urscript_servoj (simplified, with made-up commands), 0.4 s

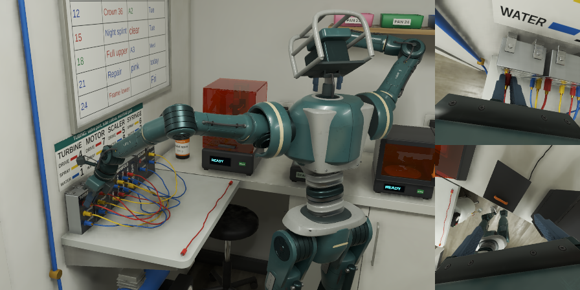R joints -12 133 44 109 139 -96 44, 333 -251 427, 0 0 -100, 0 -100 0, 110. L joints 38 110 -75 85 94 -31 32, 285 745 117, 33 37 -87, 74 -67 0, 12. Torso joints 500. Base. Camera -1064 913 773, 85 -41 -33, -42 -91 2
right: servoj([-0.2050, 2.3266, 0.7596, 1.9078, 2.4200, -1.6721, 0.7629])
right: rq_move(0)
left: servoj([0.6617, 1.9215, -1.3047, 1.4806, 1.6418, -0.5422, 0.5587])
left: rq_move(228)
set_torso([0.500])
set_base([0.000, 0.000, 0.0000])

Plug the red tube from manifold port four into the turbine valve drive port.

right: servoj([-0.2123, 2.3372, 0.7625, 1.9014, 2.4229, -1.6689, 0.7632])
left: servoj([0.6704, 1.8777, -1.2885, 1.4102, 1.6627, -0.5599, 0.5130])
left: rq_move(255)
set_base([0.000, 0.000, -0.0004])
